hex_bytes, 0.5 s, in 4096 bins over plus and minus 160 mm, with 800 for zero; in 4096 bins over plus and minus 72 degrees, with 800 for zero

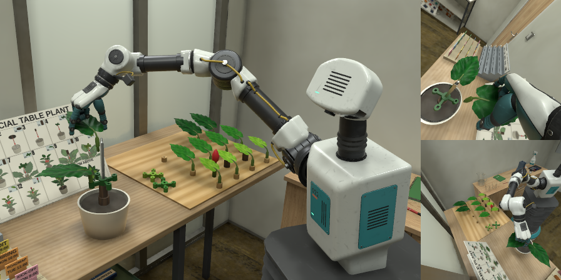R -329 525 1239, -5 100 4, -82 -2 -57, 58, tips 16 -5 125, 15 93 126, 6 44 64, -10 42 57, -22 41 52. Base. Camera 823, 2 40 92, 100 -6 0

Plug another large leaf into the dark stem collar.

8657FE8CC8117A68DC8D68008008008008008008008008008008008008008008008007FB7FF
